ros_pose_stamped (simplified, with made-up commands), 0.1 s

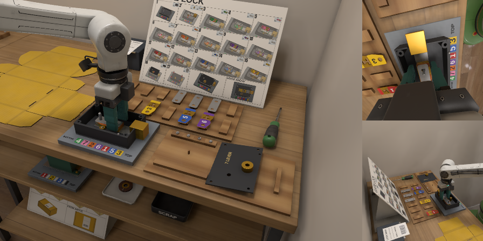R 662 91 897, -1 1 -100, -100 -6 1, 40. Base. Camera 155 -299 1368, 74 31 -60, 41 -91 4
pose: {position: {x: 0.6621, y: 0.0914, z: 0.8973}, orientation: {x: -0.730, y: 0.684, z: 0.008, w: 0.000}}
gripper: {position: 0.0398}
base: {forward: 0.0000, left: 0.0000, turn_left: 0.000}

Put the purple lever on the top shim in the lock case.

pose: {position: {x: 0.6626, y: 0.0904, z: 0.9120}, orientation: {x: -0.731, y: 0.682, z: 0.008, w: 0.000}}
